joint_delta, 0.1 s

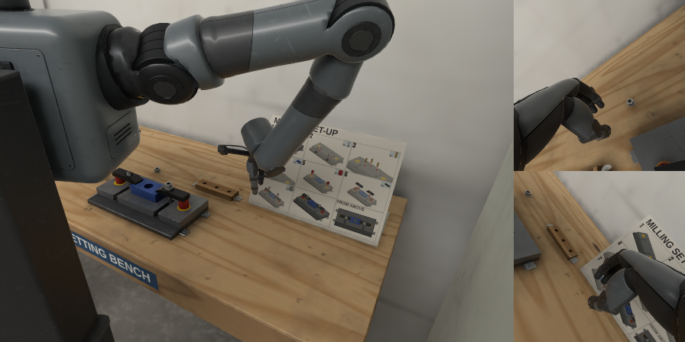R joints 32 110 -95 134 -23 -29 117, 361 -339 140, 0 0 -100, 100 0 0, 35, tips 17 21 123, 26 72 124, 6 72 124, -13 40 66. L joints 37 55 -63 106 30 -51 54, 588 146 135, -1 0 -100, -96 28 0, 35, tips 17 -20 124, 26 -73 125, 6 -72 124, -13 -40 66. Torso joints 857. Base. Camera -446 -421 637, 87 9 -49, 11 -99 2

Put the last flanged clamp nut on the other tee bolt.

R500500500497497503503501t500500500i500499500m500501500r500500500 L488352495388358400666499t500500500i501499500r500500500 B500500500
